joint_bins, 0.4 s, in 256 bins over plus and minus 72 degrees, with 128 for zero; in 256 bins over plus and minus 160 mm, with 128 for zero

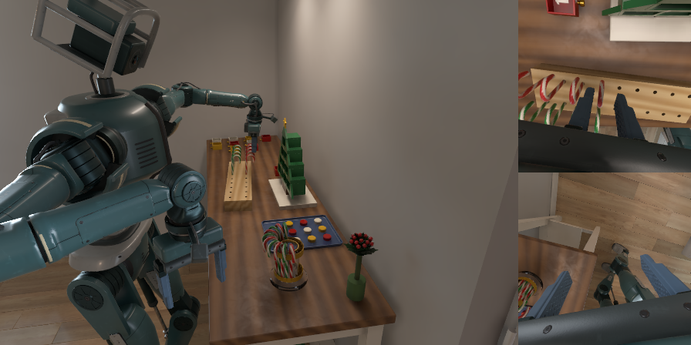R joints 113 90 -109 134 -88 92 -86, 301 -344 240, 0 0 -100, -77 -64 0, 96. L joints 108 92 -116 85 -90 84 172, 342 597 175, -5 0 -100, -1 -100 0, 29. Torso joints 477. Base. Camera 458 -819 679, -6 91 -40, 100 6 -3

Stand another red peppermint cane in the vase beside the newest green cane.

128 128 128 128 128 128 128 223 127 127 127 127 129 126 128 68 128 128 128 128
